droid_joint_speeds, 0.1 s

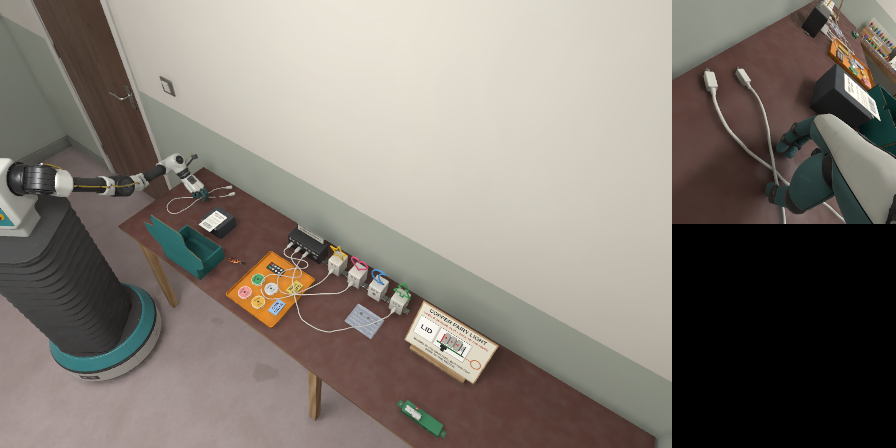R joints 38 25 34 -16 -85 111, 428 -588 19, 2 -2 -100, -58 -82 0, 40, tips 15 19 124, 24 74 125, 6 74 125, -10 40 66, -21 40 59. Torso joints 412. Base. Camera -1110 -1246 1617, 65 -3 -76, 1 -100 4

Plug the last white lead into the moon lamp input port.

[0.03, -0.01, -0.12, -0.02, 0.09, 0.03, 0.58, 0.000, 0.000, 0.000, 0.000, 0.000, 0.000, 0.000, 0.000, 0.000, 0.000, 0.000, 0.000, 0.000, 0.000, 0.000, 0.000, 0.000, 0.000, 0.00]
